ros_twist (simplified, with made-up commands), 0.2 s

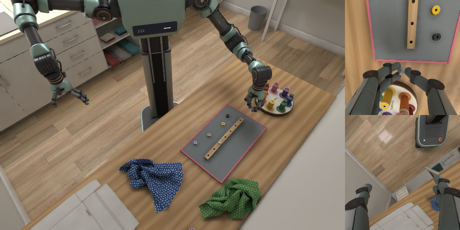R 415 -455 271, 0 0 -100, 0 100 0, 126, tips 0 -75 146, 12 74 147, -12 74 147. L 478 471 104, 7 5 -100, -81 -58 -8, 6, tips 0 13 145, 12 -12 147, -12 -9 146. Base. Camera 1172 -56 1056, -60 7 -80, 16 99 -3

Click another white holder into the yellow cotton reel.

right_twist: {linear: {x: -0.001, y: 0.002, z: 0.001}, angular: {x: 0.00, y: 0.00, z: 0.00}}
right_gripper: {position: 0.126}
right_thumb: {thumb_x: 0.000, thumb_y: 0.000, thumb_z: 0.000}
right_index: {index_x: 0.000, index_y: 0.000, index_z: 0.000}
right_middle: {middle_x: 0.000, middle_y: 0.000, middle_z: 0.000}
left_twist: {linear: {x: -0.062, y: 0.221, z: 0.049}, angular: {x: 0.00, y: 0.00, z: 0.00}}
left_gripper: {position: 0.000}
left_thumb: {thumb_x: 0.000, thumb_y: 0.000, thumb_z: 0.000}
left_index: {index_x: 0.000, index_y: 0.000, index_z: 0.000}
left_middle: {middle_x: 0.000, middle_y: 0.000, middle_z: 0.000}
cmd_vel: {linear: {x: 0.000, y: 0.000}, angular: {z: 0.00}}
